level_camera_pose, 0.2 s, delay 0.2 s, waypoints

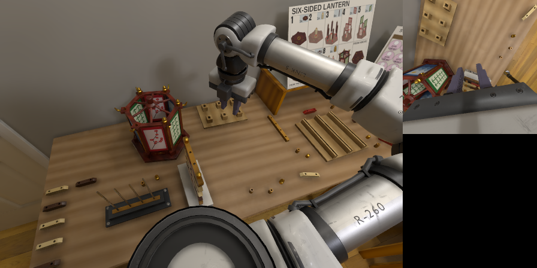R 85 392 407, 9 99 12, 80 0 -60, 30. Base. Head 0 52. Camera 679, 0 79 62, 100 0 0
R521598352509599512580500440030 B500500500 E500500

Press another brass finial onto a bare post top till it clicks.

R521598352508599511580500440030 B471577501 E500499
